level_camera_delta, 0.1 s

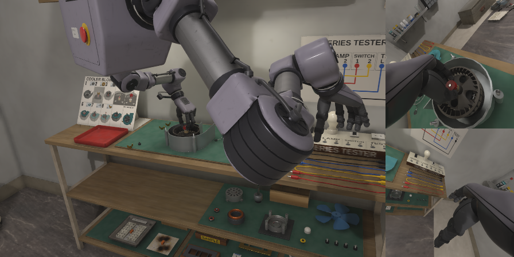R 323 333 722, 0 100 0, 82 0 57, 96, tips 15 -12 123, 26 105 124, 5 106 125, -16 106 122, -40 102 103. L -78 566 1396, -1 100 0, -67 -1 74, 24, tips 16 -28 124, 22 -66 125, 5 -67 125, -12 -43 55, -28 -40 51. Base. Camera 667, -3 38 92, 100 8 0

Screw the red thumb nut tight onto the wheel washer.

R500500500500500500500t500500500i500500500m500500500r500500500l500500500 L501499498500444499501t500501500i500500500m500499500r500500500l500500500 B500500500
